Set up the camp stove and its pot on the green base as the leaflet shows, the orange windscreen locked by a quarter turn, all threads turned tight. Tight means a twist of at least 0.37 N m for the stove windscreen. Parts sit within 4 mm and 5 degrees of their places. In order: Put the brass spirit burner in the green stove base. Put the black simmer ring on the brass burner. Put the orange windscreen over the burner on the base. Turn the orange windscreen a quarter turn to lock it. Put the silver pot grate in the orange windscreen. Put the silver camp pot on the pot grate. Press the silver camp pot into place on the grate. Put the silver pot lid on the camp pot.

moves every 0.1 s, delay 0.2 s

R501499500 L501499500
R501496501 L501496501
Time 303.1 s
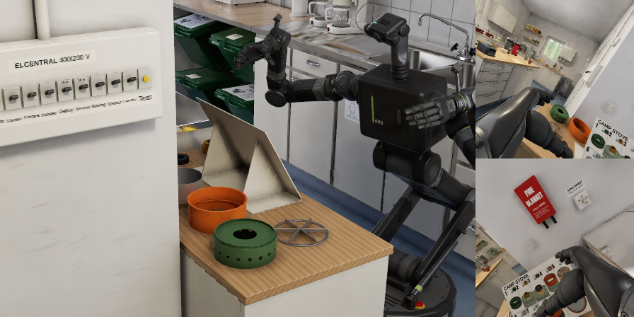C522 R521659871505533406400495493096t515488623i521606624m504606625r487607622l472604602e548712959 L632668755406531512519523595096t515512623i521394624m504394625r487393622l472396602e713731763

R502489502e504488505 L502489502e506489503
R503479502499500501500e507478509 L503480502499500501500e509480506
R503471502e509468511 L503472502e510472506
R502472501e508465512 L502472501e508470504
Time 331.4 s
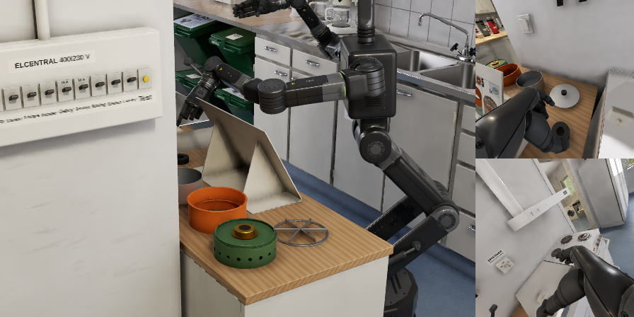C522 R514634976438533429423495564096t515488623i521606624m504606625r487607622l472604602e607678999 L456715860453588507515500599049t515497624i515410626m506456574r490460566l479461559e535681824

L500533496500495499500
L499519498500497499500
L499510499
L500504499500499500500
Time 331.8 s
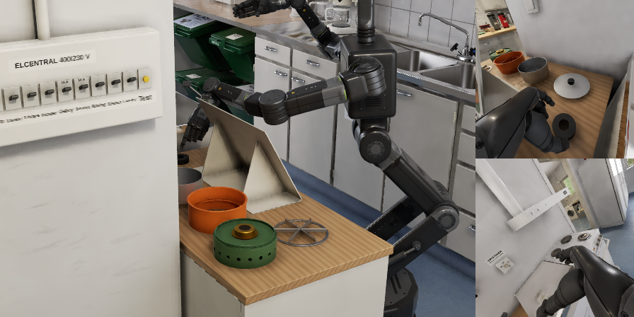C522 R513634976438533429423495564096t515488623i521606624m504606625r487607622l472604602e607678999 L457732858455589503506500600049t515497624i515410626m506456574r490460566l479461559e537688828

hold
hold
hold
hold
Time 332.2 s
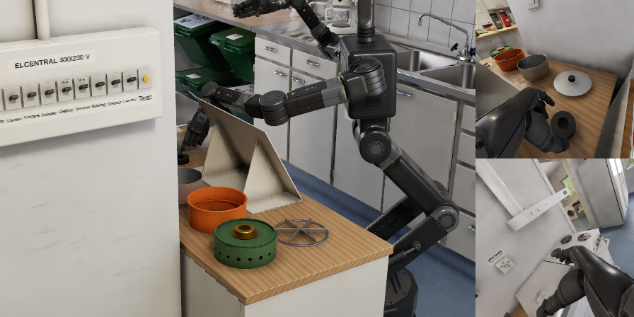C522 R513634976438533428423495564096t515488623i521606624m504606625r487607622l472604602e607678999 L456734858455589502505500600049t515497624i515410626m506456574r490460566l479461559e537689829

hold
L502499498
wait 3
L498506498
L496514497e501502507
L495521498e502504509
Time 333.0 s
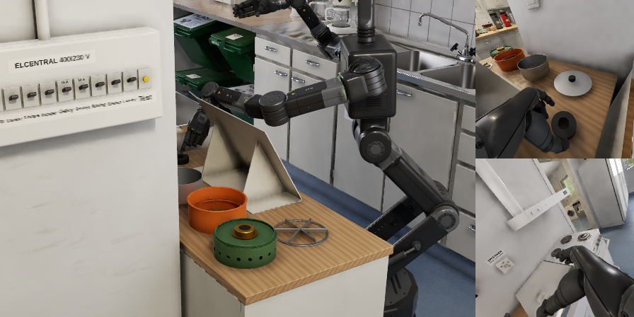C522 R513634976438533428423495564096t515488623i521606624m504606625r487607622l472604602e607678999 L457734858455589502505500600049t515497624i515410626m506456574r490460566l479461559e537689829

L496520499
L498517499
L498510499t500498500i500502500
L499505499t500496500i500504500
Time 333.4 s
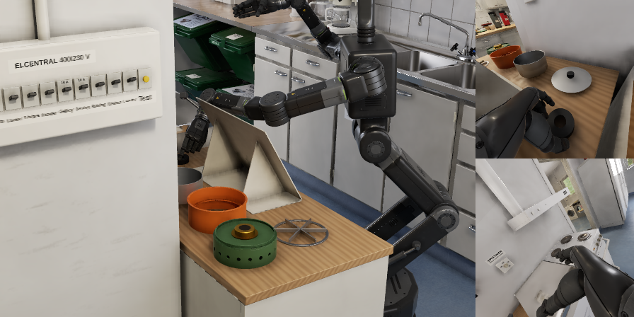C522 R513634976438533428423495564096t515488623i521606624m504606625r487607622l472604602e607678999 L454742857455589502505500600049t515497624i515410626m506456574r490460566l479461559e538691833

L500502499t500496500i500504500
Lt500496500i500504500
Lt500496500i500504500
Lt500496500i500504500
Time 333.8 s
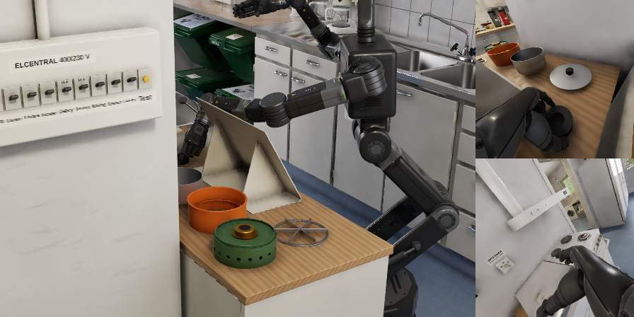C522 R513634976438533428423495564096t515488623i521606624m504606625r487607622l472604602e607678999 L454745857455589502505500600042t515492624i515415625m506456574r490460566l479461559e538692834

Lt500498500i500502500
Lt501494500i501507500m500500499r500500498l500500499
Lt501488499i501512499m500500497r500500497l500500497
Lt501487499i501513499r500500497
Lt500486499i501514499m500500497r500500497l501500497
Lt500486499m500500497r500500497
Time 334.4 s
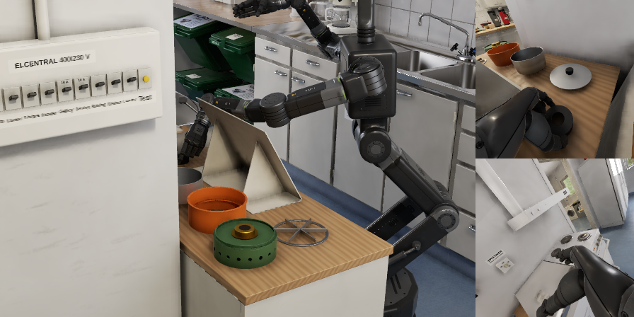C522 R513634976438533428423495564096t515488623i521606624m504606625r487607622l472604602e607678999 L454745857455589502505500600039t515491624i515417625m506456571r490460563l479461557e538692834

L501493499m500500497r500500497l501499498
L500483500m500500497r500500497l500500498
L499468501
L499454501t501486499m500500497r500499497l500500498
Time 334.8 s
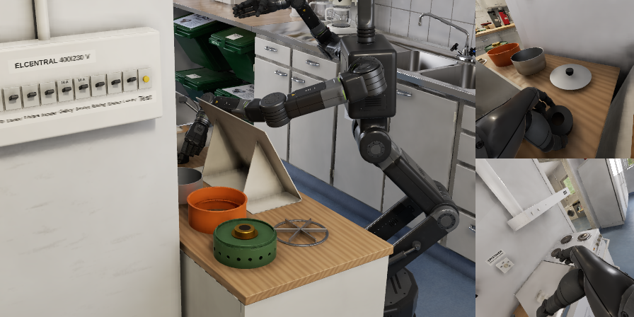C522 R513634976438533428423495564096t515488623i521606624m504606625r487607622l472604602e607678999 L454742858455589502505500600039t515491624i515417625m506456568r490460560l479460554e538691833

L499444502e493473496
L499440502m500500497l500499499e493469498
L499440503500501500500e493468501
L499440503m500499498r499499499l500499499
